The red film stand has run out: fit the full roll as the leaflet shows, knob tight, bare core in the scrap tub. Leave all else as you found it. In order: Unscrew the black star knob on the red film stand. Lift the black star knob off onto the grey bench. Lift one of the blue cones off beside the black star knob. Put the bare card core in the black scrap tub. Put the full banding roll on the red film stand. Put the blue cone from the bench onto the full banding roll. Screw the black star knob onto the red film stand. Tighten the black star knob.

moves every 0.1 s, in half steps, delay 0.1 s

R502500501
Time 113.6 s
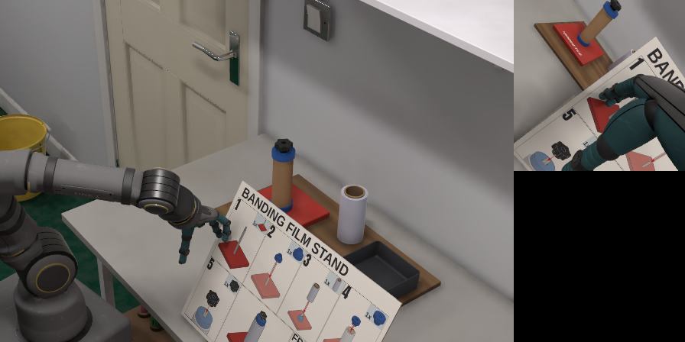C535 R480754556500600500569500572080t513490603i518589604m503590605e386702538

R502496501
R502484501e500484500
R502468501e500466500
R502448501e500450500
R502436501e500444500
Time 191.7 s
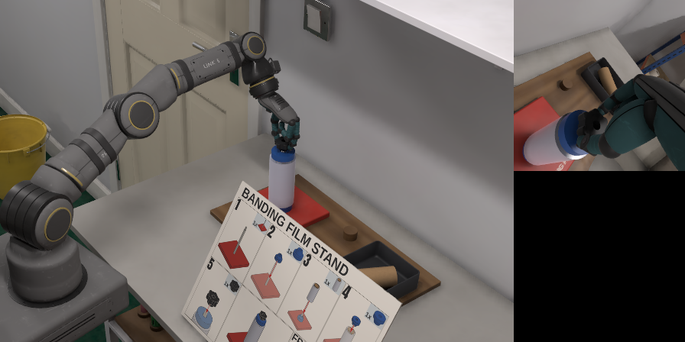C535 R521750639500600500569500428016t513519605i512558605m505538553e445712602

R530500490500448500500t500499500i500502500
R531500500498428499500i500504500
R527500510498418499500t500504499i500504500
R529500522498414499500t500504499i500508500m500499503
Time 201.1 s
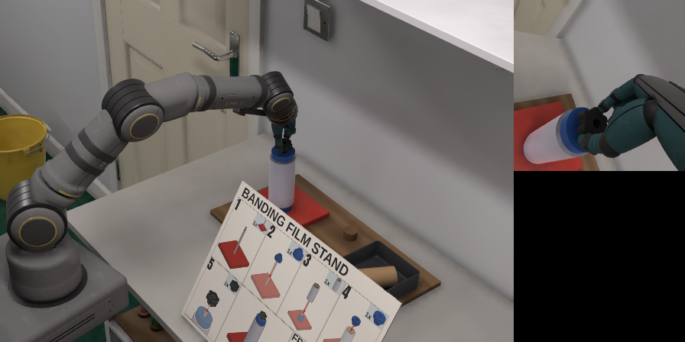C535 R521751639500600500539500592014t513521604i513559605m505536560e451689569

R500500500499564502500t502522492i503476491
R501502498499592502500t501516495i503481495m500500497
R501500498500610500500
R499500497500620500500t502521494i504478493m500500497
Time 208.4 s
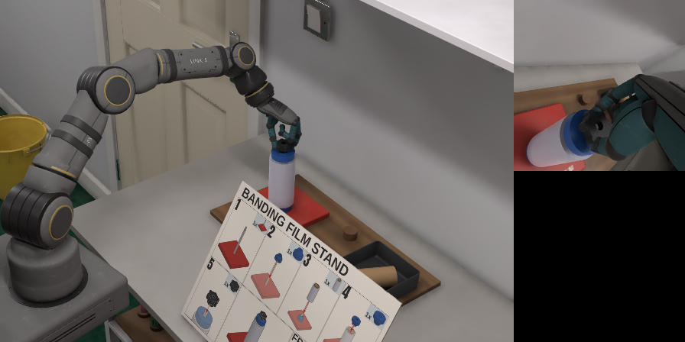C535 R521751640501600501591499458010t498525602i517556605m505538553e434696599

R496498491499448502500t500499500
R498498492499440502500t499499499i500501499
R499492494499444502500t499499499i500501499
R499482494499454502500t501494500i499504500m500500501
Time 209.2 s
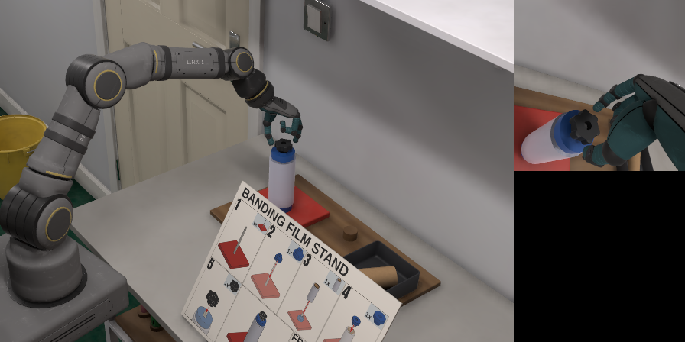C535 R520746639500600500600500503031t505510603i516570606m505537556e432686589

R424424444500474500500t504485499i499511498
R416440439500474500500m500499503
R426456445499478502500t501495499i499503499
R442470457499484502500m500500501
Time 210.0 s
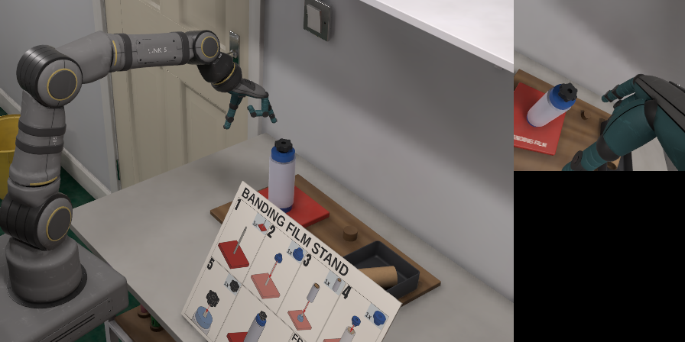C535 R503729625501600500597499524061t512489603i513589604m505537562e417672567

hold
hold
hold
hold
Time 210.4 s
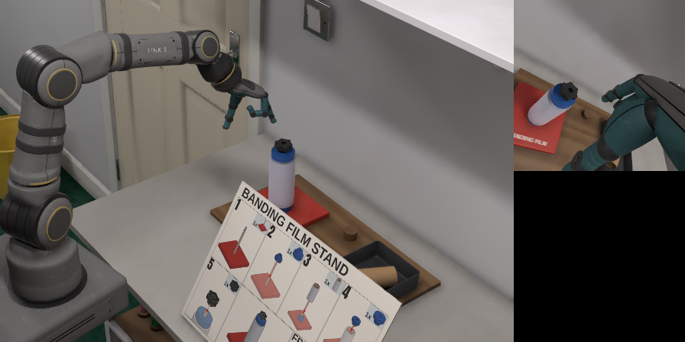C535 R502729625500600500597500524061t512489603i513589604m505537562e417672567

hold
hold
hold
hold
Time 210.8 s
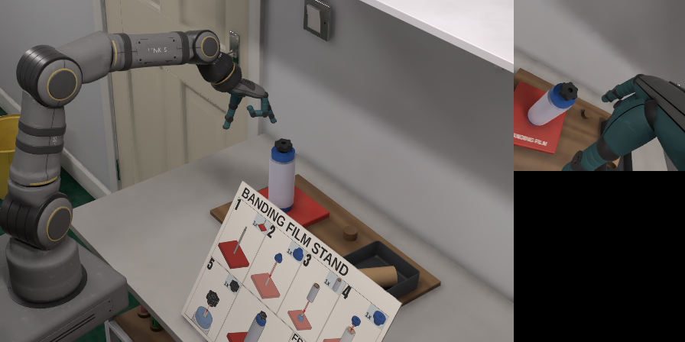C535 R502729625500600500597500524061t512489603i513589604m505537562e417672567

done
